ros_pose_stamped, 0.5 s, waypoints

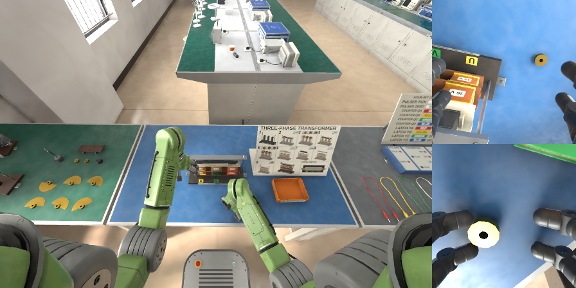R 353 -87 823, 0 0 -100, -77 -64 0, 52, tips 18 -34 134, 18 34 133, -18 34 133, -18 -34 133. L 447 150 1011, 0 0 -100, -19 98 0, 113, tips 19 64 146, 18 -65 147, -18 -65 147, -18 65 147. Base. Head 0 52. Camera 107 1 1677, 61 0 -79, 0 -100 0
right_pose: {position: {x: 0.3535, y: -0.0868, z: 0.8234}, orientation: {x: -0.906, y: 0.422, z: 0.001, w: 0.001}}
right_gripper: {position: 0.0519}
right_thumb: {thumb_x: 0.0182, thumb_y: -0.0340, thumb_z: 0.1335}
right_index: {index_x: 0.0184, index_y: 0.0339, index_z: 0.1334}
right_middle: {middle_x: -0.0184, middle_y: 0.0343, middle_z: 0.1332}
right_ring: {ring_x: -0.0184, ring_y: -0.0341, ring_z: 0.1335}
left_pose: {position: {x: 0.4469, y: 0.1501, z: 1.0113}, orientation: {x: -0.094, y: 0.996, z: 0.000, w: 0.002}}
left_gripper: {position: 0.1130}
left_thumb: {thumb_x: 0.0187, thumb_y: 0.0637, thumb_z: 0.1464}
left_index: {index_x: 0.0184, index_y: -0.0654, index_z: 0.1469}
left_middle: {middle_x: -0.0184, middle_y: -0.0654, middle_z: 0.1469}
left_ring: {ring_x: -0.0184, ring_y: 0.0655, ring_z: 0.1470}
base: {forward: 0.0000, left: 0.0000, turn_left: 0.000}
head: {pan: 0.000, tilt: 0.909}

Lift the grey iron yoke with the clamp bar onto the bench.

right_pose: {position: {x: 0.3536, y: -0.0868, z: 0.8233}, orientation: {x: -0.906, y: 0.422, z: 0.001, w: 0.001}}
right_thumb: {thumb_x: 0.0182, thumb_y: -0.0340, thumb_z: 0.1336}
right_index: {index_x: 0.0184, index_y: 0.0338, index_z: 0.1336}
right_middle: {middle_x: -0.0184, middle_y: 0.0344, middle_z: 0.1333}
right_ring: {ring_x: -0.0184, ring_y: -0.0340, ring_z: 0.1337}
left_pose: {position: {x: 0.4783, y: 0.1012, z: 1.0597}, orientation: {x: 0.186, y: 0.982, z: 0.002, w: 0.000}}
left_gripper: {position: 0.0831}
left_thumb: {thumb_x: 0.0187, thumb_y: 0.0520, thumb_z: 0.1470}
left_index: {index_x: 0.0184, index_y: -0.0445, index_z: 0.1468}
left_middle: {middle_x: -0.0184, middle_y: -0.0446, middle_z: 0.1469}
left_ring: {ring_x: -0.0184, ring_y: 0.0446, ring_z: 0.1470}
